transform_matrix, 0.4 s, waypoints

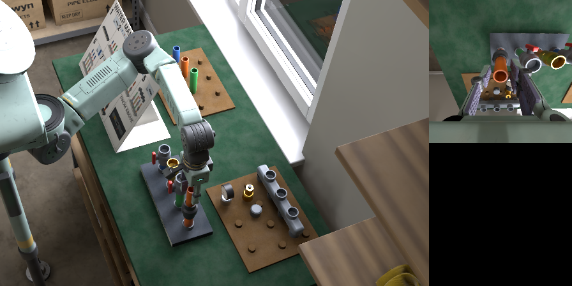R 561 -255 948, 0 0 -100, 2 100 0, 38. Base. Camera 121 -1113 2431, 30 53 -79, 91 -40 8
matrix: -1.000 0.019 0.002 0.561 0.019 1.000 0.000 -0.255 -0.002 0.000 -1.000 0.948; gripper: 0.038
base: 0.000 0.000 0.000

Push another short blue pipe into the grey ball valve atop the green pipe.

matrix: -1.000 0.020 0.000 0.563 0.020 1.000 0.000 -0.250 0.000 0.000 -1.000 0.978
